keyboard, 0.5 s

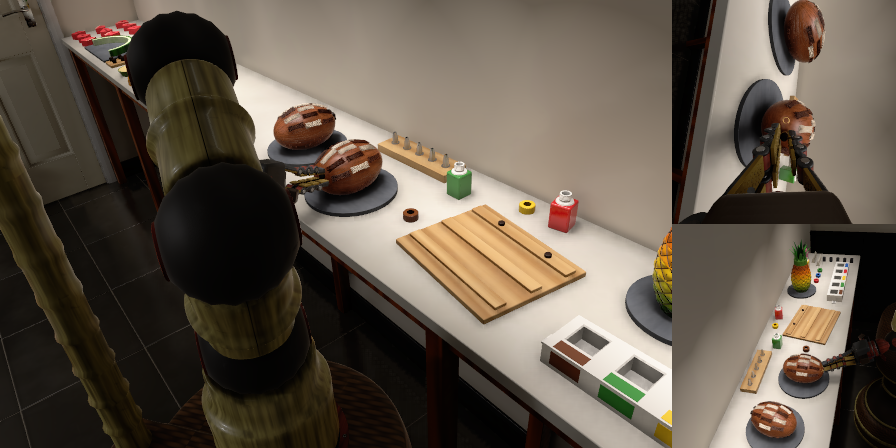R -103 573 1045, 58 35 73, 17 -94 31, 11. Base. Camera 1510, -6 55 83, 99 11 0

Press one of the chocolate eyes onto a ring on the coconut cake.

> z11
